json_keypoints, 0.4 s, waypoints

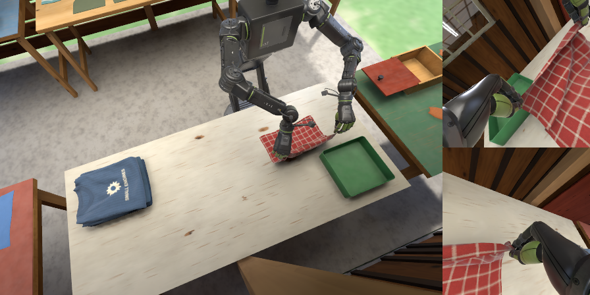R 639 -187 134, -1 1 -100, 85 -53 -1, 0, tips 15 39 125, 20 52 126, 4 48 126, -13 47 122, -28 49 109. L 622 135 129, 33 -13 -93, -86 37 -36, 0, tips 15 -42 124, 22 -48 125, 4 -49 126, -12 -47 122, -27 -49 110. Base. Camera 953 -585 1138, -42 12 -90, 36 93 -4
{"right": {"points": [639.7, -187.8, 254.2, 630.3, -181.3, 134.3, 647.3, -191.8, 134.1], "thumb": [15.3, 38.9, 125.4], "index": [20.0, 52.3, 126.1], "middle": [3.9, 48.3, 125.8], "ring": [-12.5, 47.3, 121.8], "little": [-27.8, 48.9, 109.2]}, "left": {"points": [582.4, 151.2, 240.9, 613.4, 138.8, 125.2, 630.6, 131.5, 132.3], "thumb": [14.9, -41.6, 124.1], "index": [22.2, -48.2, 124.9], "middle": [4.2, -49.2, 126.4], "ring": [-12.3, -46.7, 121.8], "little": [-27.1, -49.4, 109.5]}, "base": [0.0, 0.0, 0.000]}

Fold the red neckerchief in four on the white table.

{"right": {"points": [620.3, -188.8, 251.8, 611.5, -182.3, 131.9, 628.6, -192.8, 131.8], "thumb": [16.8, 58.0, 118.3], "index": [19.5, 39.5, 121.0], "middle": [4.5, 42.6, 122.8], "ring": [-12.5, 47.7, 121.7], "little": [-27.8, 49.4, 109.2]}, "left": {"points": [563.5, 150.7, 239.5, 594.2, 138.7, 123.6, 611.4, 131.5, 130.7], "thumb": [16.9, -56.3, 118.4], "index": [20.2, -39.2, 121.0], "middle": [4.4, -43.8, 123.8], "little": [-27.0, -49.4, 109.5]}}
